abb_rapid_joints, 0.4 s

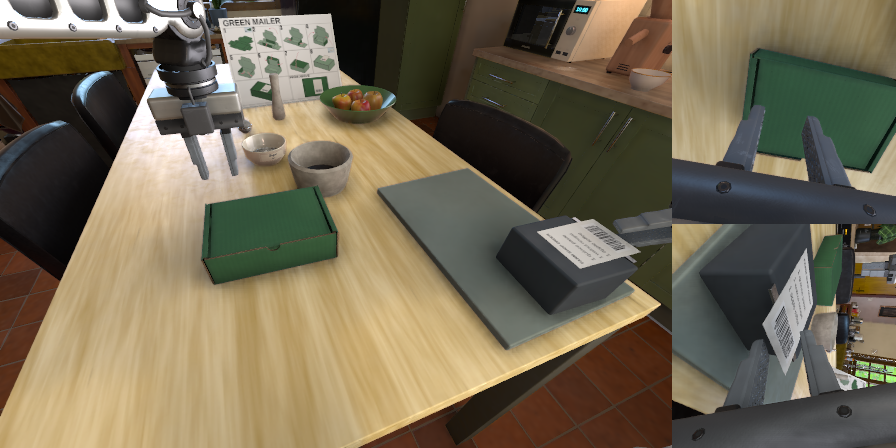R joints 111 101 -123 64 -24 96 -27, 307 -522 99, 36 85 -39, 0 42 91, 30. L joints 116 3 -127 52 -48 82 38, 560 58 155, 0 0 -100, 1 -100 0, 35. Torso joints 443. Base. Head -15 42. Camera 121 -22 398, 72 -19 -67, -26 -97 0
T_ROB_R: MoveAbsJ [111.3,101.2,-123.5,64.4,-23.8,96.1,-26.8], vmax, fine, tool0;
T_ROB_R: g_MoveTo 29.9;
T_ROB_L: MoveAbsJ [116.1,2.7,-126.9,52.2,-47.8,81.9,38.0], vmax, fine, tool0;
T_ROB_L: g_MoveTo 35.5;
Set_torso [442.9];
Set_base [0.0,0.0,0.0];
Set_head [-15.0,42.1];

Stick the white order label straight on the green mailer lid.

T_ROB_R: MoveAbsJ [111.3,101.6,-122.7,65.3,-24.3,95.9,-26.1], vmax, fine, tool0;
T_ROB_R: g_MoveTo 0.0;
Set_base [0.1,-0.1,0.0];
